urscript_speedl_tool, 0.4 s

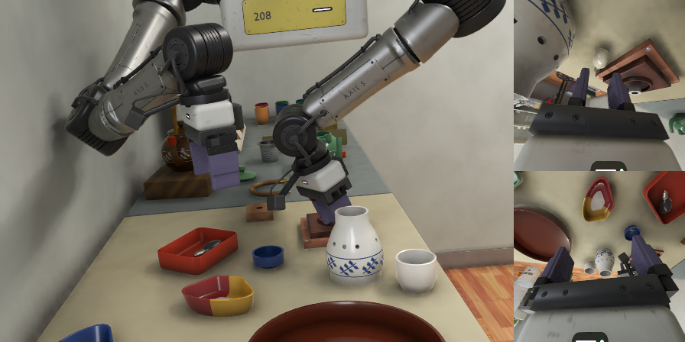R -83 215 823, 2 100 -1, -34 1 94, 94. L 105 354 975, 35 93 8, -45 9 89, 32. Base. Camera 424, -3 26 97, 99 10 0

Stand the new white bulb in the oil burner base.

speedl(in_tool([0.000, 0.000, 0.000, 0.00, 0.00, 0.00]), a=5) # right
rq_move(0) # right
speedl(in_tool([-0.011, -0.010, 0.016, 0.01, -0.19, 0.06]), a=5) # left
rq_move(168) # left
set_base([0.000, 0.000, 0.000])
